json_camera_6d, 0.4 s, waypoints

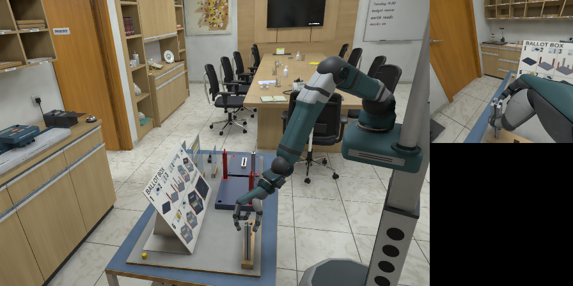R 104 276 929, -6 97 -24, -99 -2 17, 22, tips 15 21 124, 16 72 125, 7 44 74. Base. Camera 807, -4 -91 -41
{"arm": {"position": [0.104, 0.276, 0.929], "rotation": [-0.157, -0.244, -0.957, -0.986, -0.024, 0.168], "gripper": 0.022, "thumb": [0.015, 0.021, 0.124], "index": [0.016, 0.072, 0.125], "middle": [0.007, 0.044, 0.074]}, "base": [0.000, 0.000, 0.000]}

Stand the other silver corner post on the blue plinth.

{"arm": {"position": [0.104, 0.276, 0.929], "rotation": [-0.156, -0.246, -0.957, -0.986, -0.022, 0.166], "gripper": 0.014, "thumb": [0.015, 0.025, 0.124], "index": [0.016, 0.067, 0.125], "middle": [0.007, 0.044, 0.073]}, "base": [0.000, 0.000, 0.000]}
